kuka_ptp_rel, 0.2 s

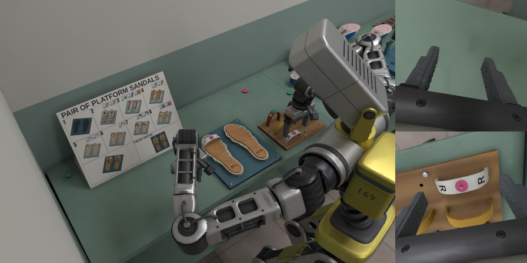R joints 100 60 -114 137 -97 76 -92, 298 -206 72, 0 0 -100, 21 98 0, 95. L joints 65 63 -64 113 81 -98 38, 400 280 100, 0 0 -100, 18 98 0, 56. Torso joints 377. Base. Camera -143 780 1060, 51 -51 -70, -72 -69 -3

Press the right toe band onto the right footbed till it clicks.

R: PTP_REL {A1 -3.06, A2 -0.75, A3 -1.50, A4 -1.03, A5 -3.93, A6 -2.03, A7 0.67}
